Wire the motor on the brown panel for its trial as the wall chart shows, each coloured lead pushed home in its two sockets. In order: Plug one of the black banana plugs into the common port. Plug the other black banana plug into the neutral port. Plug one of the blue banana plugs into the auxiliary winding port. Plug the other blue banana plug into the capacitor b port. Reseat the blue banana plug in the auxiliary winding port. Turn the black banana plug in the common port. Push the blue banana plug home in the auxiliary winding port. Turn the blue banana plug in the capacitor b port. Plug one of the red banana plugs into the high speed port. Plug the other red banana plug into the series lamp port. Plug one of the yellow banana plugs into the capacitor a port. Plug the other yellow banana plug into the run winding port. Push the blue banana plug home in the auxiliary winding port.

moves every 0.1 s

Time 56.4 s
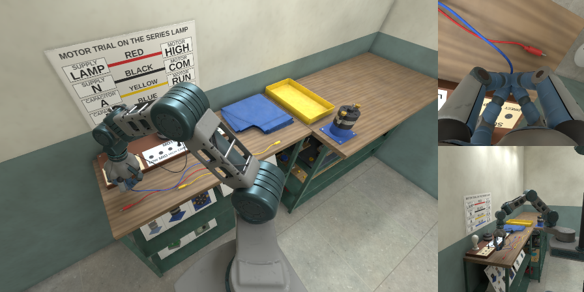C548 R416673355489599493401489495003t500492656i509500655m500514657r487500657e481572337

R516492511494553496500
R516492512494553497500
R517493513494553497500e515495504
R517493513494553496500
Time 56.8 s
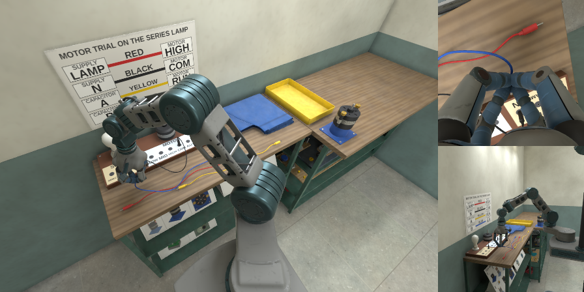C548 R423670360489599494426496567003t500492656i509500655m500514657r487500657e487569339

R517494513494552496500
R515494512495550496500
R515495513495547497500
R516495513496541497500
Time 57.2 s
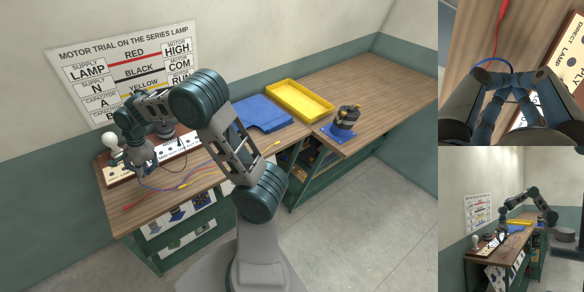C548 R429667366489599494490505599003t500492656i509500655m500514657r487500657e491566340

R517495514497534498500
R517495513497523501500
R517496514496515504500
R517497515496512507500
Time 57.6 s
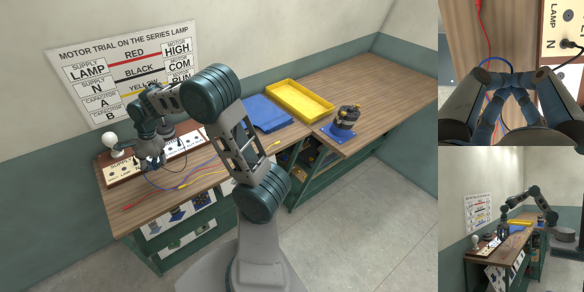C548 R436665372486599493527511596003t500492656i509500655m500514657r487500657e497564342

R517497515495513510500
R517496514495514511500
R517496515496515511500
R517498514497515511500
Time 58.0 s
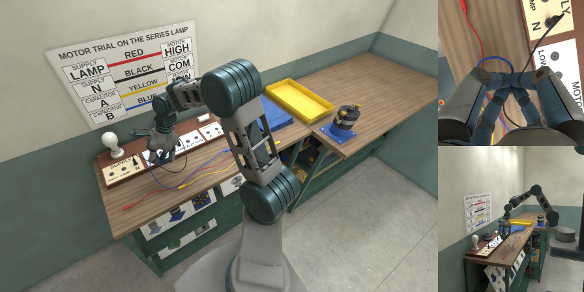C548 R443664378470595491544522587003t500492656i509500655m500514657r487500657e507563344

R517498514498515512500
R517498515498515512500
R516498515498515511500
R515499515499515511500e524501500
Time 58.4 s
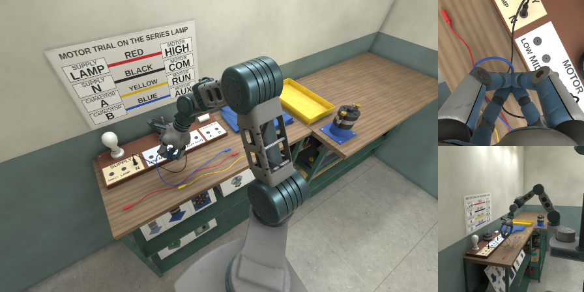C548 R449663384453588497558533575003t500492656i509500655m500514657r487500657e517562345

R515499515500515512500
R516499515501515512500
R515499516502515511500
R514500515502515511500
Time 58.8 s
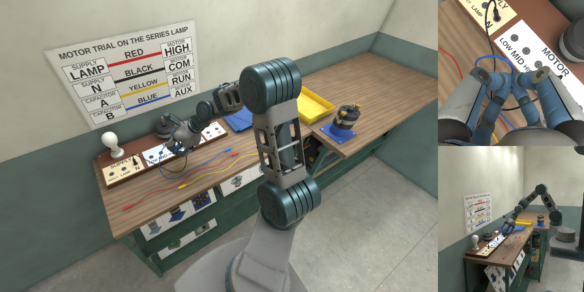C548 R455662391440579510566543561003t500492655i509500655m500514657r487500657e526562345

R514500515503515512500
R514501516504515511500
R512501517504515511500
R511502517504515511500
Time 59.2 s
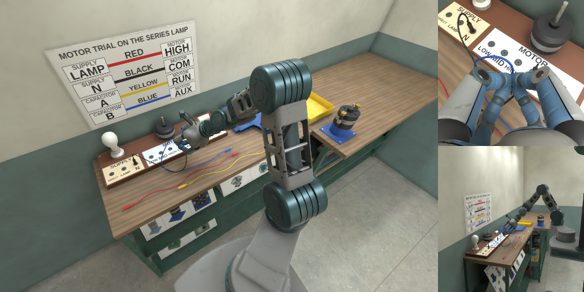C548 R460662399432568527571552548002t500492655i509500655m500514657r487500657e531563346

R511502517505515510500
R509503518506516510500
R507503518507516510500
R506505518507515509500
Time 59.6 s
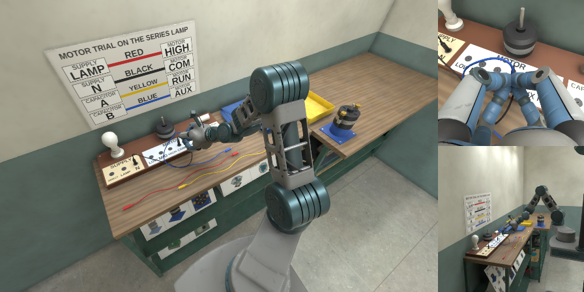C548 R464663407431554548572559536002t500492655i509500655m500514657r487500657e531566350

R504505518507515509500
R501506518508516508500
R499507516509516508500
R497508513508514507500
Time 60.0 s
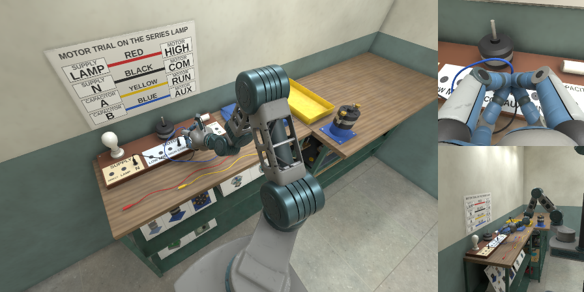C548 R465665415438540568571565527002t500492655i508500655m500514657r487500657e522572356

R497507510508513506500
R496506507507511504500
R495505504505508503500e463510513
hold
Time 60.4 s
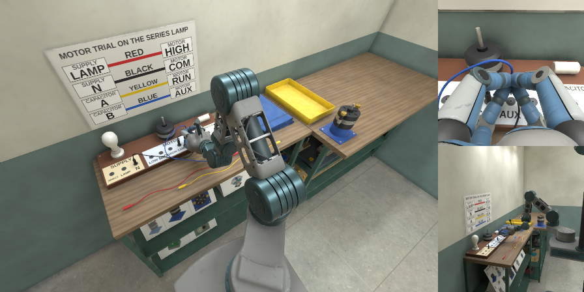C548 R464667419446529579570568522002t500492655i508500655m500514657r487500657e508577362

R500501500501502500500
hold
R500500501501501500500
R499500501
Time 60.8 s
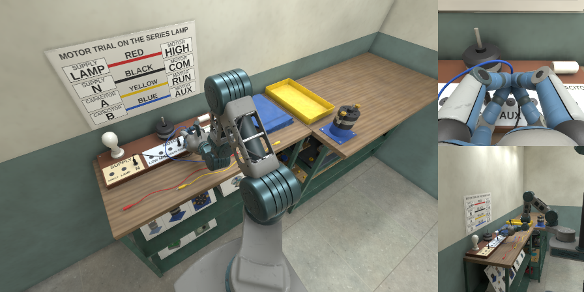C548 R464667419448528581570568522002t500492655i508500655m500514657r487500657e505578363

hold
R500501500
R502506498499500500500
R502512496498500501500
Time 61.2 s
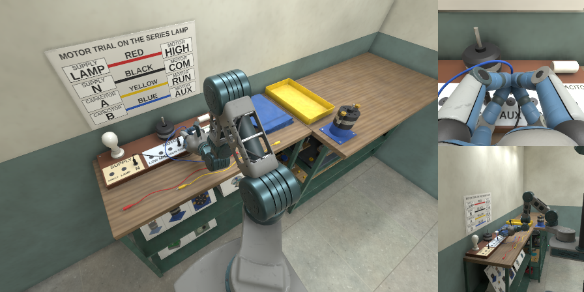C548 R464668419448528581570568522002t500492655i508500655m500514657r487500657e505579364

R501512497
R500509498
R501505499
R501502500
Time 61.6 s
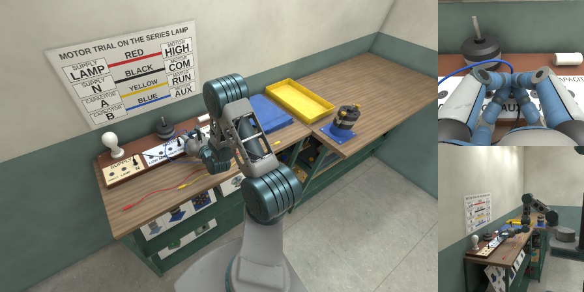C548 R465672417448528580569569521002t500492655i508500655m500514657r487500657e504582366

hold
hold
R499501501
R498503502500499500500
R498503502
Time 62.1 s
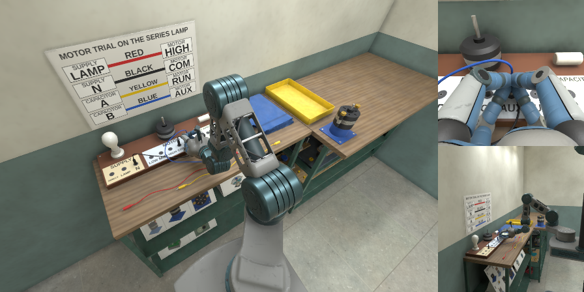C548 R464673418447528580569569521002t500492655i508500655m500514657r487500657e504583366

R500503501
R500503500
R500504500
hold
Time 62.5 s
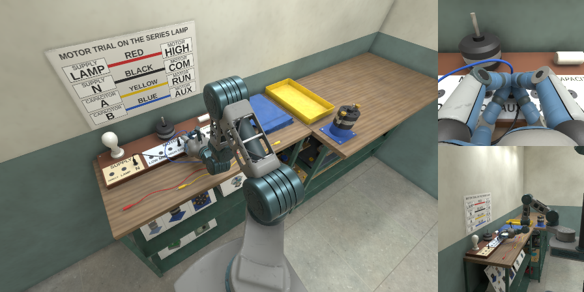C548 R464674418447528580569569522002t500492655i508500655m500514657r487500657e504584366

hold
R501501500499500500500
hold
hold
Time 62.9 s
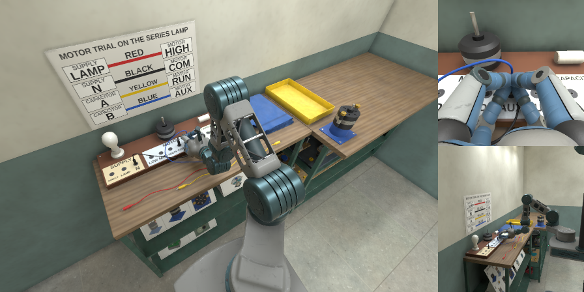C548 R464674418447528580569569521002t500492655i508500655m500513657r488500657e504584366

R500503499
R501504499
R501506500
R501506500
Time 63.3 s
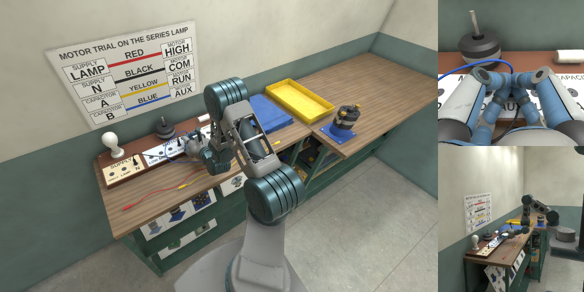C548 R464675419447528580569569521002t500492655i509500655m500513657r488500657e504586367

R501505500
hold
hold
R500502500
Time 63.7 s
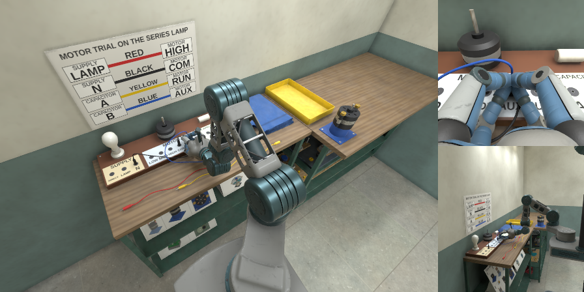C548 R464676419447528580569570522002t500492655i508500655m500513657r487500657e504586367

R500501500t500513492m500476484
Rt500507495i487500492m500482489r517500489
Rt500497499i500500498m500495496r504500496
Rt500490502i510500502m500505500r495500500
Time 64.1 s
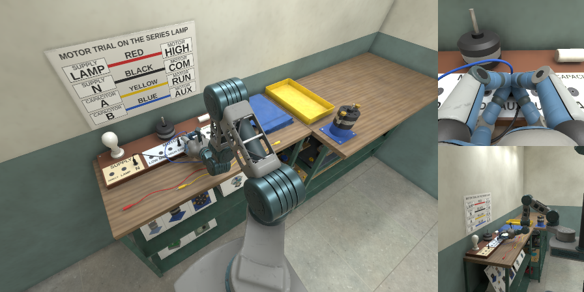C548 R464676418447528580569569521004t500490655i509500654m500514657r487500656e504586367

Rt500489503i512500503m500506501r493500501
R500499500t500491503m500506501
R500499501500499500500t500492501i508500502m500507501r492500501
R501500502496494497500t500495500m500506500
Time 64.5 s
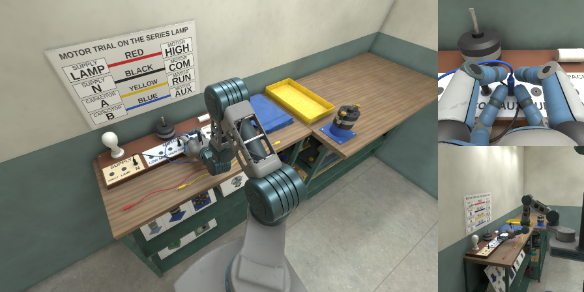C548 R464676418446529579569569522022t500478658i521500658m500519657r479500657e505585366

R503500503492488494500i503500500e551489480
R503499504489481491500m500506501r499500500
R500498504488474488500m500505501
R499496504489471485500
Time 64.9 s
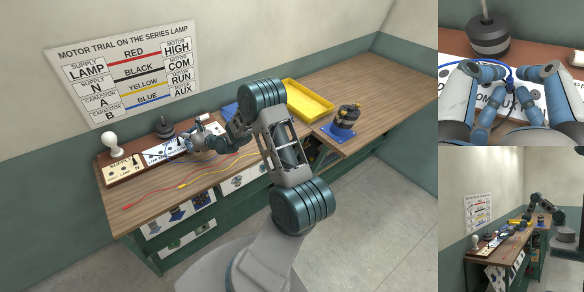C548 R464675420433549556572562532029t500476657i523500657m500525657r476500657e525581360

R500496504489471483500m500500501
R500497504491472482500m500499500
R500497504493473481500
R499498504495474480500
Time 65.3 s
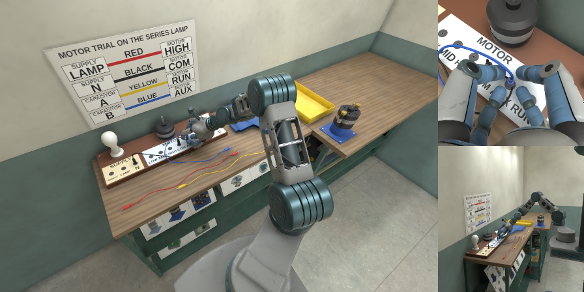C548 R464675421434572523570547554029t500476658i523500657m500524658r477500657e532579362

R498498504497475479500m500499500
R497499503500475478500
R496499503502475477500
R495499501504475477500
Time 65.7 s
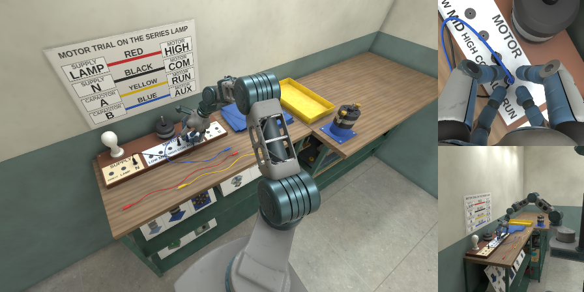C548 R464675421456590503557525578028t500476657i523500657m500524658r477500657e523581366

R494499500506476477500
R495499500509477478500
R495499499511477479500
R496499498511481482500
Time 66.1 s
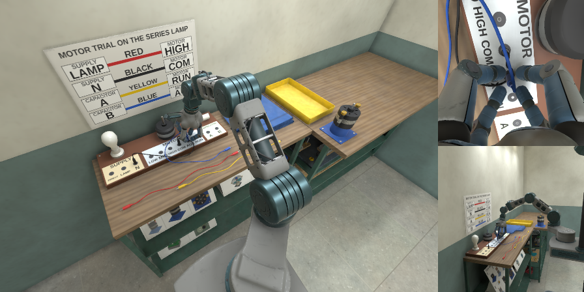C548 R463675421483598506532500595028t500476657i523500657m500523658r477500657e511580364

R496499498509485486500
R498500499506492491500
R499500500503497496500
hold
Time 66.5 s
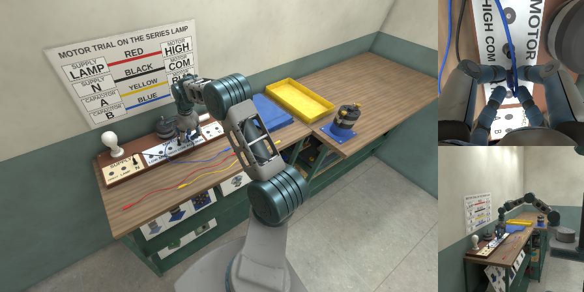C548 R463675421493599511521490597028t500476657i523500657m500523658r477500657e505579360

hold
hold
hold
hold
R499500500
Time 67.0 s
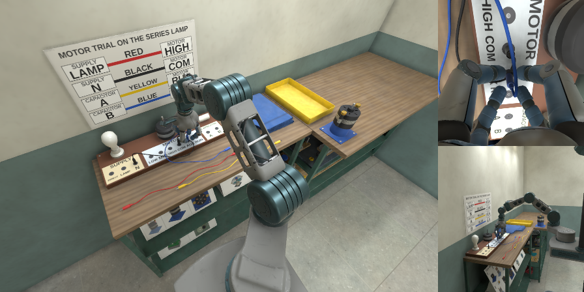C548 R463675421493599512521490597028t500476657i523500657m500523658r477500657e505579360

hold
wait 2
R501501500
R502501500
hold
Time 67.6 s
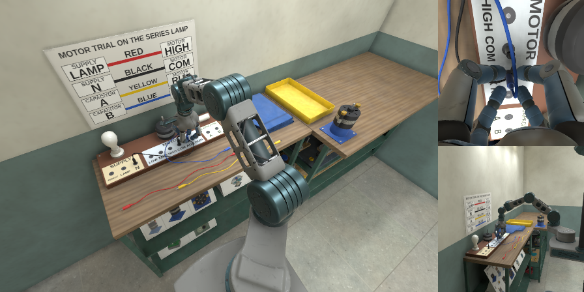C548 R463675421493599512521490597028t500476657i523500657m500523658r477500657e505579360

hold
hold
Rt500505500i495500500m500494500r505500500
hold
Rt500505500i495500500m500494500r505500500
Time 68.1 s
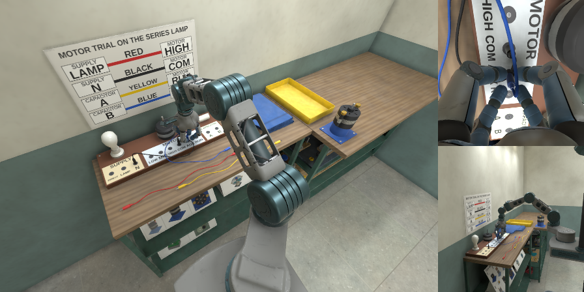C548 R463675421493599512521490597021t500480658i520500658m500520658r480500658e505579360

Rt500505500i495500500m500494500r505500500
Rt500505500i495500500m500494500r505500500
Rt500505500i495500500m500494500r505500500
Rt500505500i495500500m500494500r505500500
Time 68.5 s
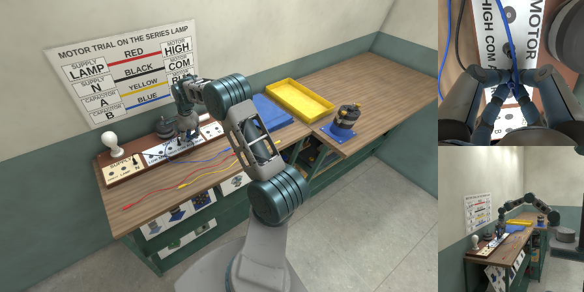C548 R463675421493599512521490597009t500485658i515500658m500513658r485500658e505579360

Rt500500499i499500500m500499500r505500500
Rt500505498i494500497m500493496r506500497
Rt500513493i481500489m500480488r517500490
Rt500517491i475500485m500475484r523500485
Rr522500486
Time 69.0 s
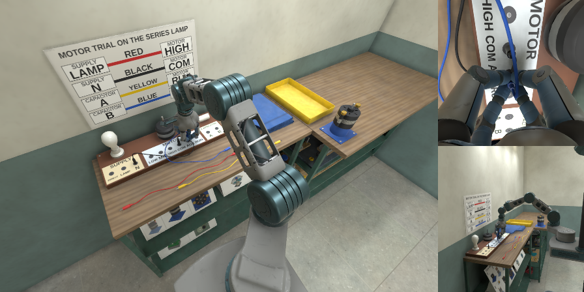C548 R463675421493599512521490597005t500487657i513500657m500512658r488500657e505579360

R500499500501491499500i477500486
R500499500502474497500e504503499
R500499500503458496500t500516491i476500485m500475484r523500485
R501500500503448494500t500519489i473500482m500472481r526500482
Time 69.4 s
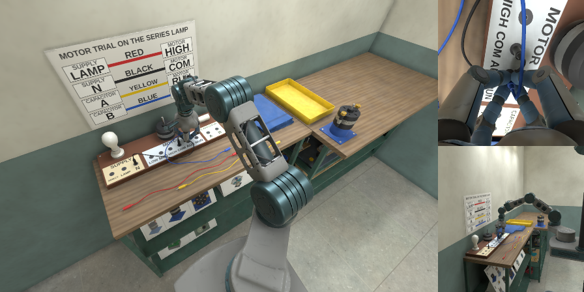C548 R463676421492599512487487598005t500487657i513500657m500511658r488500657e506581360

R500500500504444493500t500520487i470500479m500469478r529500479
R500500500505443493500t500521487i469500478m500468477r530500478
R501501500505443494500
R501503500504442493500e502506500
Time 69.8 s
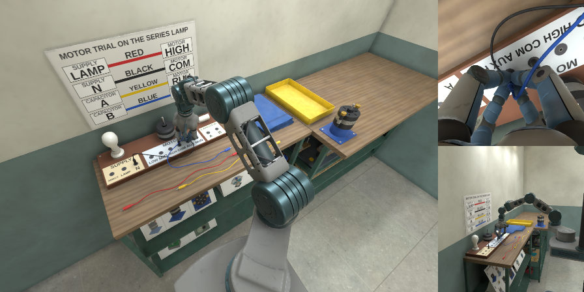C548 R463676421492599512418487556004t500488657i512500657m500511658r489500657e506581360

R501505501504445493500
R501507501504451494500
R501509501503465496500
R502510502502484497500
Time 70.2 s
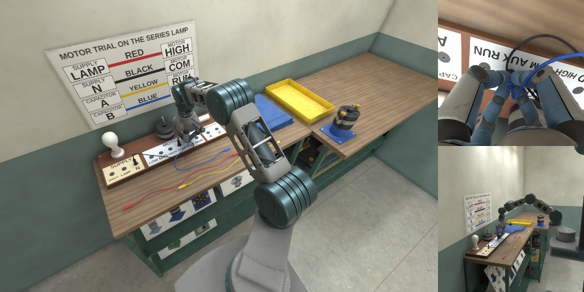C548 R462677421492599511401493489004t500488657i512500657m500511657r489500657e507583361

R502510502
hold
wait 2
R501511501
R501512502
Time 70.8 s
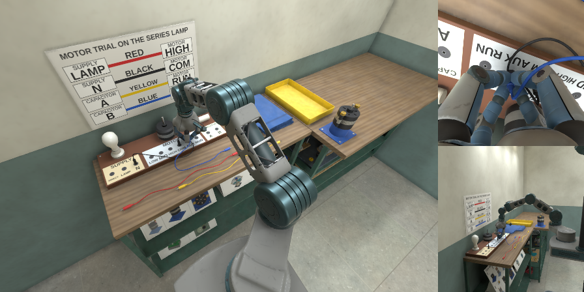C548 R462677421492599512401494485004t500488657i512500657m500511657r488500657e506583361

hold
hold
R502510501
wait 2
R502511501
R502513501
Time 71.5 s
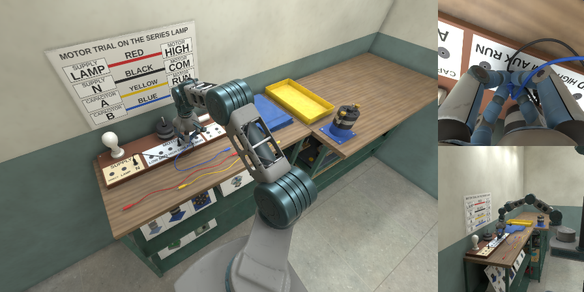C548 R462677421492599512401494485004t500488657i512500657m500511657r488500657e506583361

hold
hold
R502514502
R502515502
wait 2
R502508501
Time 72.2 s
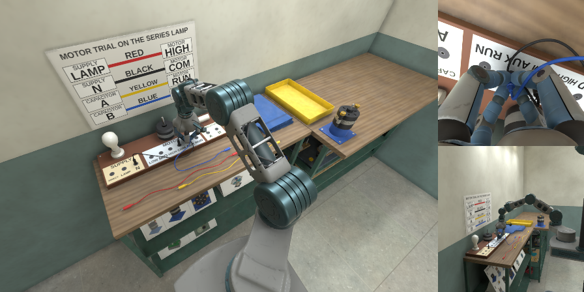C548 R462678421492599512401494485004t500488657i512500656m500511657r488500657e506584361

R502503501r529500479
R501502502t500515491i478500486m500476484r522500485
Rt500503497i493500495m500493494r507500495
R501502501500500500500t500495500i504500500m500505499r495500500
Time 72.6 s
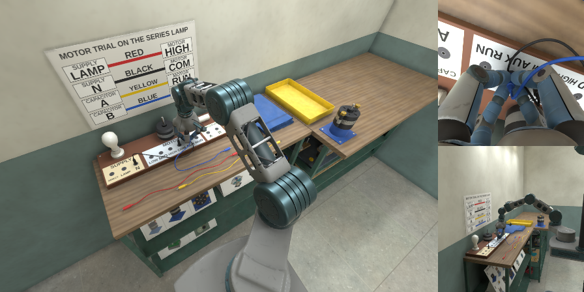C548 R463677421493599512401494485006t500487656i513500656m500512657r487500657e506583360

Rt500495501i506500501m500507500r494500500
Rt500495501i506500502m500507501r494500501
R500501500t500498501i505500502
Ri501500500m500504501r499500500
Rm500503501
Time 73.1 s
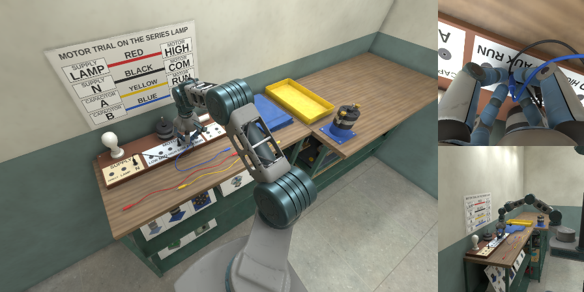C548 R463678421493599512401494485018t500482658i518500658m500519657r482500657e506583360

R499500499
Rm500502501
R499499499t500496500i504500500m500506501r496500500
R500491499m500507501
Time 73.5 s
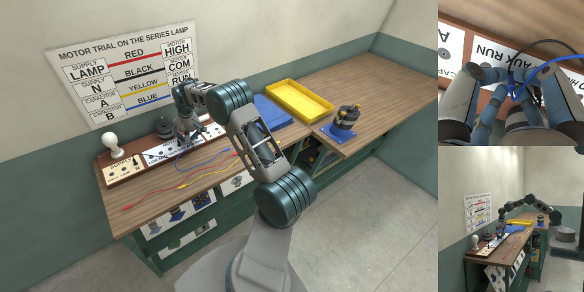C548 R463678421493599512401494486022t500480658i519500657m500521657r480500657e506583360

R502481497
R505470496
R509464495500502500500m500499500
R515459495499507501500m500497499
